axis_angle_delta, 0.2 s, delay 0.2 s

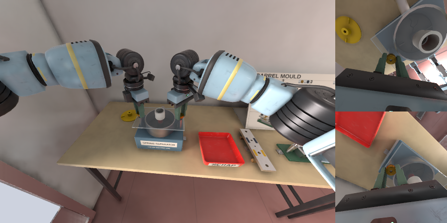R 586 -36 160, 0 -1 -100, -71 71 0, 25. L 593 139 160, 0 0 -100, -75 -66 0, 25. Base. Head 2 39. Camera 223 3 467, 78 3 -63, 4 -100 0

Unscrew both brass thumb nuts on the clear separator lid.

right position: 0.1 -0.1 0.0; rotation: 0.00 0.01 1.00 51.5; gripper: 0.0
left position: -0.2 0.1 0.0; rotation: 0.00 0.00 1.00 51.8; gripper: 0.0
base: 0.0 0.0 0.0
